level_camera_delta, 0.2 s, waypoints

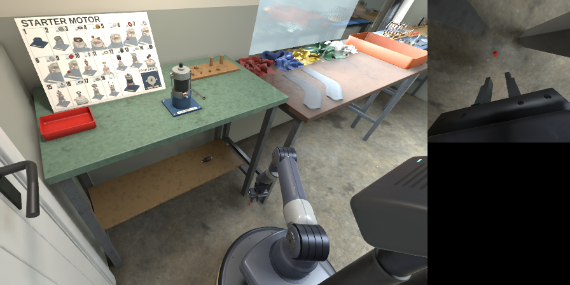R 385 1236 771, 0 100 0, 99 0 13, 30. Base. Camera 1353, 6 69 72, 100 -9 0

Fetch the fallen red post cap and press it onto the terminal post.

R499516508500499500500 B500500500
